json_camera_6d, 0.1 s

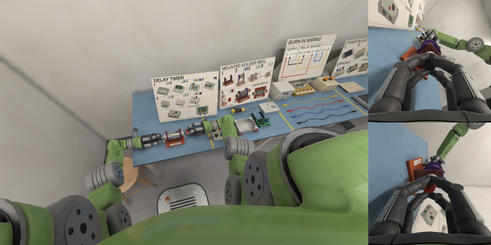R 28 59 769, -97 26 0, -14 -51 -85, 0, tips 19 -3 146, 18 4 146, -18 1 145, -18 -6 147. L -154 96 748, 98 -18 11, 14 16 -98, 0, tips 19 4 146, 18 -7 147, -18 -6 145, -18 5 146. Base. Head -13 57. Camera 740, 0 -54 -84
{"right": {"position": [0.028, 0.059, 0.769], "rotation": [0.219, 0.822, -0.525, -0.137, -0.507, -0.851], "gripper": 0.000, "thumb": [0.019, -0.003, 0.146], "index": [0.018, 0.004, 0.146], "middle": [-0.018, 0.001, 0.145], "ring": [-0.018, -0.006, 0.147]}, "left": {"position": [-0.154, 0.096, 0.748], "rotation": [-0.161, -0.970, -0.182, 0.144, 0.159, -0.977], "gripper": 0.000, "thumb": [0.019, 0.004, 0.146], "index": [0.018, -0.007, 0.147], "middle": [-0.018, -0.006, 0.145], "ring": [-0.018, 0.005, 0.146]}, "base": [0.000, 0.000, 0.000], "head": [-0.218, 1.001]}

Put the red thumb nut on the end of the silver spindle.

{"right": {"position": [0.028, 0.059, 0.769], "rotation": [0.219, 0.822, -0.525, -0.137, -0.507, -0.851], "gripper": 0.000, "thumb": [0.018, 0.004, 0.142], "index": [0.018, -0.008, 0.141], "middle": [-0.018, -0.008, 0.140], "ring": [-0.018, 0.007, 0.141]}, "left": {"position": [-0.145, 0.094, 0.748], "rotation": [-0.211, -0.933, 0.293, 0.053, -0.310, -0.949], "gripper": 0.000, "thumb": [0.019, -0.006, 0.140], "index": [0.018, 0.010, 0.138], "middle": [-0.018, 0.009, 0.138], "ring": [-0.018, -0.011, 0.138]}, "base": [0.000, 0.000, 0.000], "head": [-0.218, 1.000]}
